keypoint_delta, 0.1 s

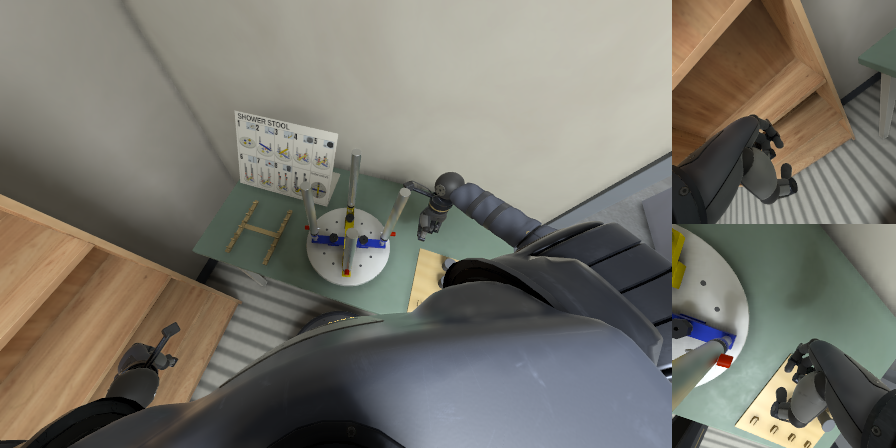R 282 695 310, -20 69 -70, 28 72 63, 13, tips 17 27 107, 17 67 108, 6 43 74, -10 41 65, -21 39 59. L -456 688 -27, 0 100 0, 94 0 -34, 14, tips 17 -27 106, 17 -67 108, 6 -44 74, -10 -40 66, -21 -39 60. Base. Head -20 62. Camera 821, 0 88 47, 100 0 0

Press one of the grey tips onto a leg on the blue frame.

R523494478493521519503520528t500500500i500500500m500500500r500500501l500500500 L500500500496500502504500499t499500500i500500500m500500499r500500499l500499500 B500500500 E501500
